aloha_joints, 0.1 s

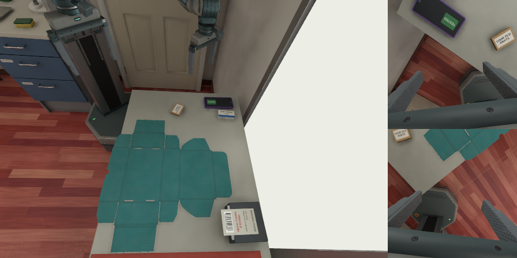R joints 97 37 -102 123 90 -81 85, 496 -145 304, 1 0 -100, 0 -100 0, 128. L joints 45 33 -39 94 52 -110 37, 625 281 171, 0 0 -100, 0 -100 0, 128. Torso joints 889. Base. Camera 1101 -291 713, -35 43 -83, 70 71 8
[0.778, 0.574, -0.687, 1.642, 0.911, -1.915, 0.650, 1.00, 1.687, 0.652, -1.776, 2.145, 1.566, -1.408, 1.481, 1.00, 0.889, 0.000, 0.000, 0.000]

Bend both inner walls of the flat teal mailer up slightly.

[0.778, 0.574, -0.687, 1.641, 0.911, -1.915, 0.650, 1.00, 1.687, 0.652, -1.776, 2.145, 1.566, -1.408, 1.481, 1.00, 0.889, 0.013, -0.049, 0.056]
